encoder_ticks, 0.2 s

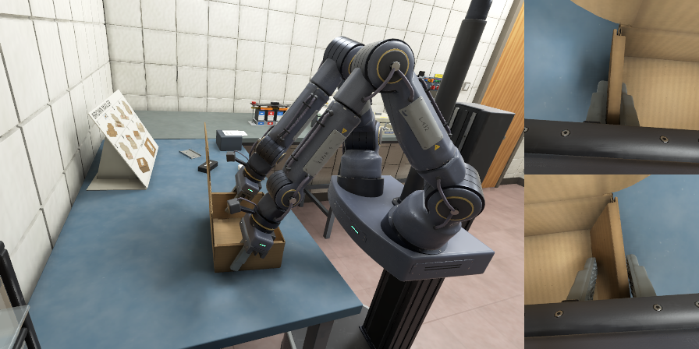R joints -47 56 -38 107 -31 8 54, 532 -93 41, 48 -10 -87, -5 -100 9, 35. L joints -32 52 -34 107 16 5 -6, 541 145 24, 43 0 -90, 0 -100 0, 9. Torso joints 577. Base. Camera 638 674 516, -23 -88 -42, -97 20 10
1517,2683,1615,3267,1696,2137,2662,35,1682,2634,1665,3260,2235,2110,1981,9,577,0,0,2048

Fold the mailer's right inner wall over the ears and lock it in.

1390,2806,1490,3262,1738,2147,2753,44,1696,2644,1678,3260,2235,2096,1978,6,576,0,0,2048
